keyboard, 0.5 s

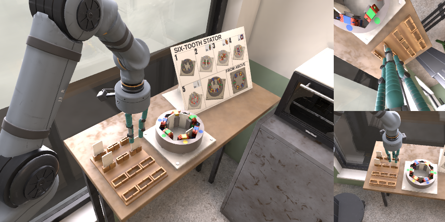R -74 619 555, -1 100 -1, 66 0 -75, 27. Base. Camera 727, 4 67 74, 100 -6 0

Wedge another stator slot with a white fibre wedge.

> a1 f15 s1
